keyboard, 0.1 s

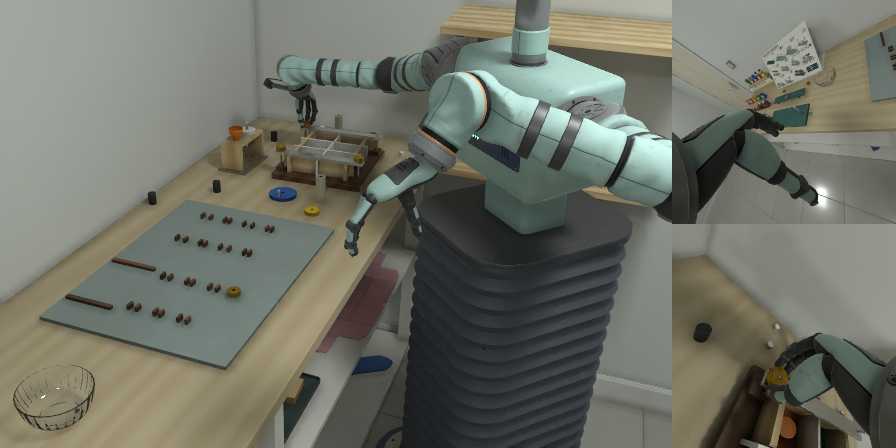R -77 741 1984, -2 100 -4, 50 4 87, 23, tips 11 22 104, 20 58 105, 4 57 105. L 73 467 825, 0 100 0, 91 0 42, 81, tips 13 10 103, 18 -89 104, 3 -90 105. Base. Camera 828, 1 48 88, 100 -2 0

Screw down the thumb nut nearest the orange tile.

R> i1 q8 z3 index 0 2 0 middle 0 1 0
